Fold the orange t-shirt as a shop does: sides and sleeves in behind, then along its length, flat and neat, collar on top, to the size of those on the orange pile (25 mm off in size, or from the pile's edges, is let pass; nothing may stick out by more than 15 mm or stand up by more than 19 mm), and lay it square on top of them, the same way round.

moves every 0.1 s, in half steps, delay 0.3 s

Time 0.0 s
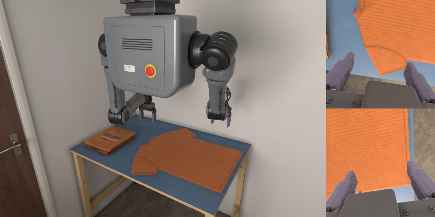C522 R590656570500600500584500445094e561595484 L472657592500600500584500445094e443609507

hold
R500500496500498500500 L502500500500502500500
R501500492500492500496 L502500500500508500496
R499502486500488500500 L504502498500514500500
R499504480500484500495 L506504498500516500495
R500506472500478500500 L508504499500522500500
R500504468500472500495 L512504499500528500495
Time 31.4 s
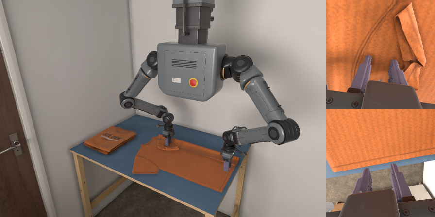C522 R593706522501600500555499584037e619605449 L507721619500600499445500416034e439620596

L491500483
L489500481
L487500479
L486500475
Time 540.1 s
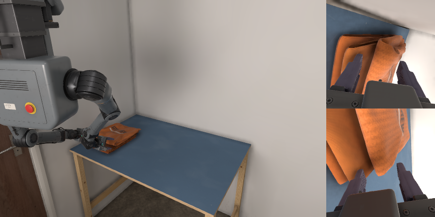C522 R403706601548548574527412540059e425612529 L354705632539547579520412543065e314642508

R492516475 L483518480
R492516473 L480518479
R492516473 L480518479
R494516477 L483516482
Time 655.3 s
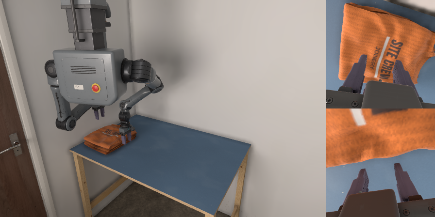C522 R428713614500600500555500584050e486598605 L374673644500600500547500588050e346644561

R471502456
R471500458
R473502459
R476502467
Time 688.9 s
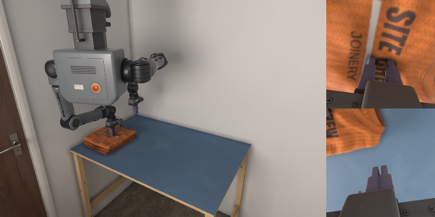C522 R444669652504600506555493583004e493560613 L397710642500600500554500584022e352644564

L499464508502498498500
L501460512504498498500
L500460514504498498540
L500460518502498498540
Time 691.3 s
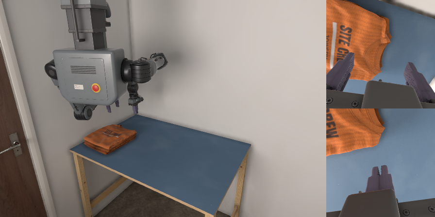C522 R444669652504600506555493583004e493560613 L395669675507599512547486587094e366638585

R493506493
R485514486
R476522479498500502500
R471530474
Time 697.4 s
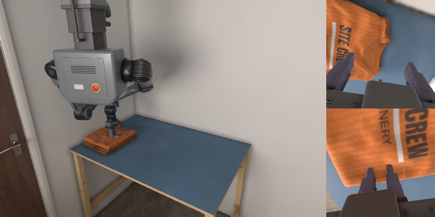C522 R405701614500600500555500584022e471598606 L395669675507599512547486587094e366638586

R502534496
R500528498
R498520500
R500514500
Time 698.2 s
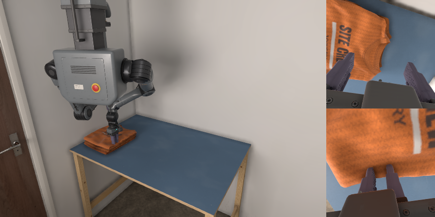C522 R408710608500600500555501584022e471603603 L395669675507599512547486587094e366638586

hold
R500494500
R500488500502500498500
R500478500
R498470498502500498500
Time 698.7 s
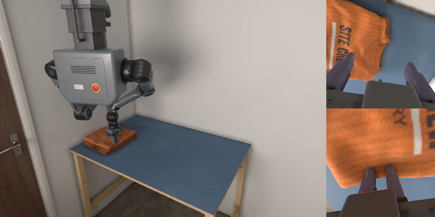C522 R408710608500600500555501584022e471603604 L395669675507599512547486587094e366638586

R500462498504500498500
R500458496504500498500
R501456494502500496500e498474514
R499456492502500496485
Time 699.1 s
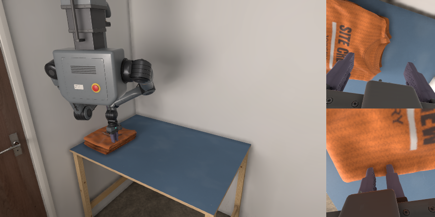C522 R408704608501600502555498584022e472600605 L395669675507599512547486587094e366638586

R497456492504500498500
R499456490504500498500e494466515
R501454488502500496500e486452520
R499454488502500496500e482448520
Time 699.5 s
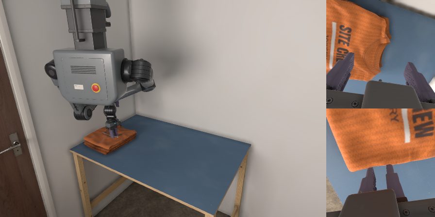C522 R407694607503600505555494584022e473595608 L395669675507599512547486587094e366638586

R498454486504500496500e480448518
R500454484e478446516
R500454484502500498500e478444514
R500454484502500496500e481454510
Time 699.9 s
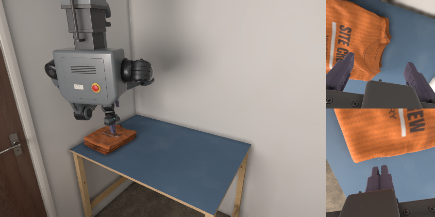C522 R407683604505600508555490583005e469584612 L395669675507599512547486587094e366638586

R500458482502500496500e479456508
R500464484502500498500e477454505
R501472488502500498500e487464505
R499480492
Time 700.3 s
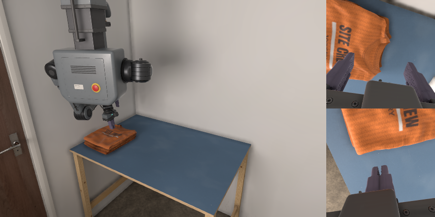C522 R407673600507599510554488583005e464573614 L395669675507599512547486587094e366638586

R498490496
hold
hold
R505502507
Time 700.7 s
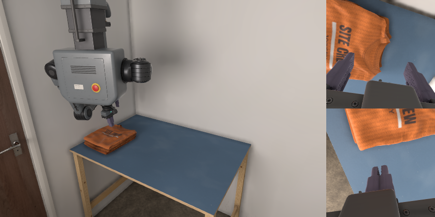C522 R407669598508599511554486583005e462568615 L395669675507599512547486587094e366638586

R512500516
R521500527500500502500
R526500533498500502500
R528500535498500502500
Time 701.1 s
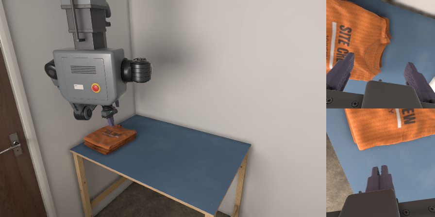C522 R409669600508599511554486583005e464568615 L395669675507599512547486587094e366638586

R528500535498500502500
R528500535498500502500
R528500537498500502500
R528500537498500502500
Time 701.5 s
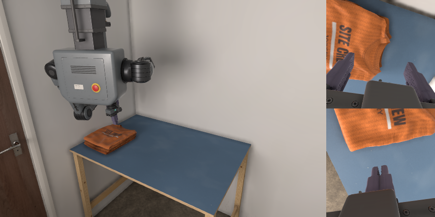C522 R415669607506599510554488583005e473566615 L395669675507599512547486587094e366638586

R528500535498500502500e530486497
R528500535498500502500
R526500535498500502500
R523498529
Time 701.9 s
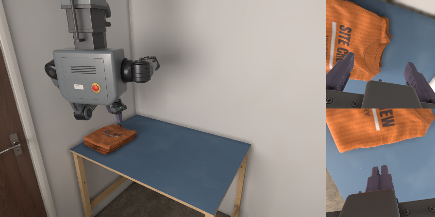C522 R421669615505600508554491583005e481564615 L395669675507599512547486587094e366638586

R514500520498500500500
R505500509
hold
R500500500
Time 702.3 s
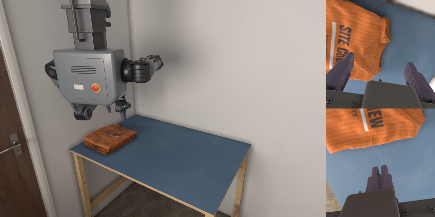C522 R426669622504600506555492583005e486563614 L395669675507599512547486587094e366638586

hold
R502500502
R505500507
R512500516
R523500529
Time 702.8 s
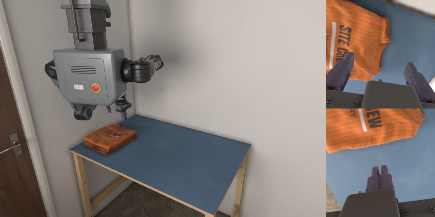C522 R426669622504600506554493584005e486563614 L395669675507599512547486587094e366638586

R530500540
R533500542
R533500542
R531500544
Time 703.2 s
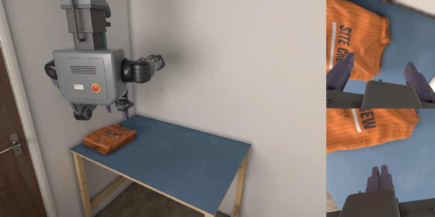C522 R430669628504600506554493584005e490562613 L395669675507599512547486587094e366638586

R531500544e517486494
R533498542
R533498542
R531500542
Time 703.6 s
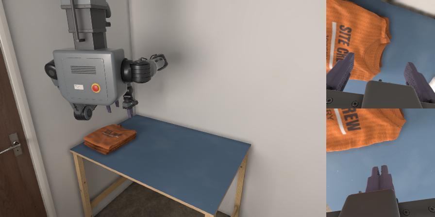C522 R438669638504600506555493584005e494561612 L395669675507599512547486587094e366638586

R532500540
R524500533
R516500522
R507500509
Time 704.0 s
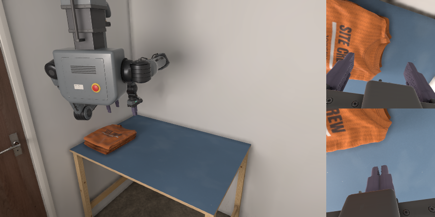C522 R445669647504600506555493583005e496560612 L395669675507599512547486587094e366638586

hold
hold
R500500502
hold
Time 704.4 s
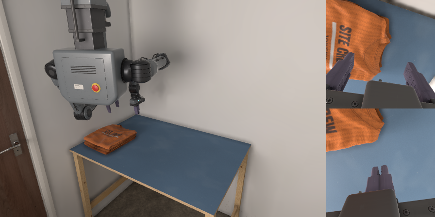C522 R447669650504600506554493584005e496560611 L395669675507599512547486587094e366638586

R500500500500500502540
R502498496500500502540
R507496493500500500540
R511494489500500500540
R514492485500500500540
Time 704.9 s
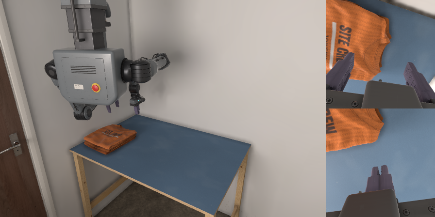C522 R447669650503600506555493584005e497560611 L395669675507599512547486587094e366638586

R514492485500500500540
R514492485500500500540
R514490485500500500540
R516490486500500500540e519486492
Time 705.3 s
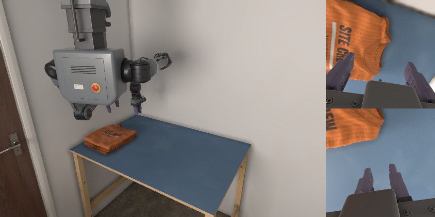C522 R450667647503600506555493584045e501559610 L395669675507599512547486587094e366638586

R516492486500500500537e519484492
R514492485
R511492489
R507496491
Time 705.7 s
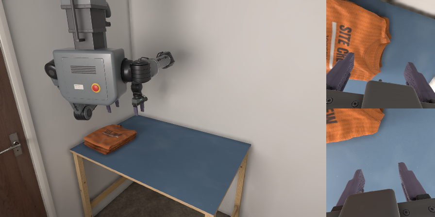C522 R453665644503600506555493584079e505556608 L395669675507599512547486587094e366638586

R502498496
hold
hold
hold
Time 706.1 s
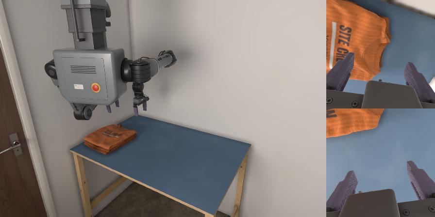C522 R455664642503600506555493583094e507555607 L395669675507599512547486587094e366638586

B500499500
B498493500
B493483500
R506500497 B489470500
B485459500
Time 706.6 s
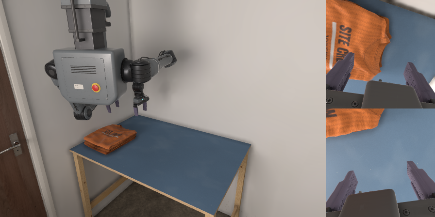C522 R456664641503600506555493584094e508555607 L395669675507599512547486587094e367638585

B482451500
B480445500
B479443500
B480444500
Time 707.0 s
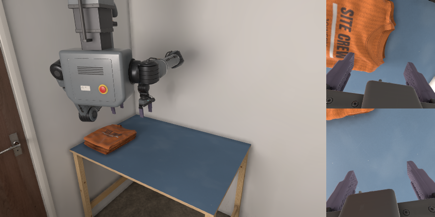C522 R471664631503600506555493583094e523555597 L411669665507599512547486587094e382638575

R498500500 B481448500
B484454500
B487463500
B491475500
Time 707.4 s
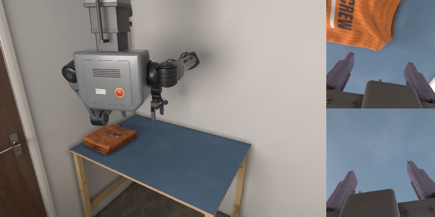C522 R494664617503600506555493583094e545555582 L433669650507599512547486587094e404638561

B495487500
hold
hold
hold
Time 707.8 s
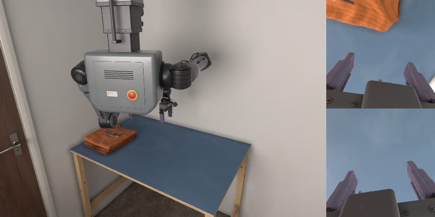C522 R505664609503600506555493583094e556555575 L444669643507599512547486587094e415638553

hold
hold
hold
hold
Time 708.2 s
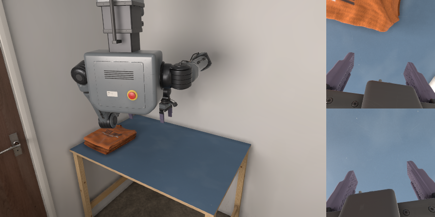C522 R504664610503600506555493583094e556555575 L444669643507599512547486587094e414638554

hold
hold
hold
hold
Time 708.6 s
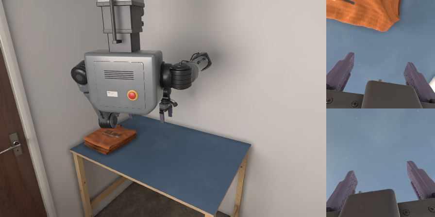C522 R504664610503600506555493583094e556555575 L444669643507599512547486587094e414638554

hold
hold
hold
hold
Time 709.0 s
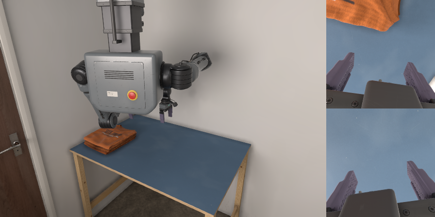C522 R504664610503600506555493583094e556555575 L444669643507599512547486587094e414638554

done
